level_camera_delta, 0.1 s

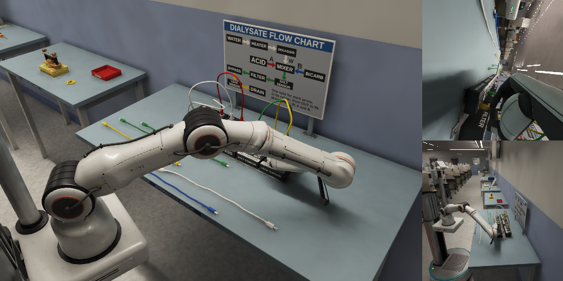R 229 761 975, 14 45 88, -98 -6 19, 0, tips 21 56 154, 27 74 158, 9 62 99, -14 58 88, -30 56 80. Base. Camera 836, -3 57 82, 100 5 0

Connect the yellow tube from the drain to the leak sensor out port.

R500500500500500500501t504492501i498511499m499500502r500500503l500500502
